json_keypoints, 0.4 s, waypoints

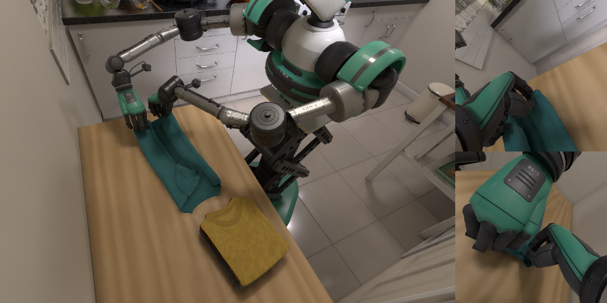R 539 -251 842, -1 4 -100, -3 100 4, 0, tips 15 44 122, 17 59 126, 3 57 125, -13 52 122, -28 54 109. L 437 -262 843, 1 0 -100, -4 100 0, 0, tips 16 -44 121, 18 -61 125, 4 -56 124, -12 -53 121, -28 -55 109. Base. Camera 687 429 1485, -43 -49 -76, -83 55 11
{"right": {"points": [540.6, -255.7, 961.5, 539.4, -261.1, 841.3, 538.9, -241.1, 842.0], "thumb": [15.1, 44.1, 121.8], "index": [17.0, 59.1, 125.8], "middle": [3.4, 57.4, 124.8], "ring": [-12.6, 52.4, 122.0], "little": [-28.1, 53.8, 109.2]}, "left": {"points": [436.6, -262.3, 962.6, 437.0, -251.9, 842.6, 437.8, -271.9, 842.6], "thumb": [15.9, -44.4, 121.1], "index": [18.2, -60.6, 125.5], "middle": [4.4, -56.5, 123.9], "ring": [-12.4, -53.2, 121.5], "little": [-27.9, -54.6, 109.4]}, "base": [0.0, 0.0, 0.000]}

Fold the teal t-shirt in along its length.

{"right": {"points": [540.6, -254.4, 967.9, 539.3, -259.8, 847.6, 538.8, -239.8, 848.4], "thumb": [19.3, 69.2, 108.7], "index": [19.4, 38.3, 117.5], "middle": [4.2, 48.9, 120.9], "ring": [-12.6, 51.7, 121.9], "little": [-28.0, 53.7, 109.1]}, "left": {"points": [436.0, -261.0, 967.8, 436.2, -250.5, 847.8, 437.1, -270.5, 847.7], "thumb": [19.3, -67.1, 109.1], "index": [19.4, -40.4, 117.5], "middle": [4.1, -50.3, 121.1], "ring": [-12.4, -53.4, 121.1], "little": [-27.8, -55.0, 109.4]}, "base": [0.1, 0.2, 0.000]}
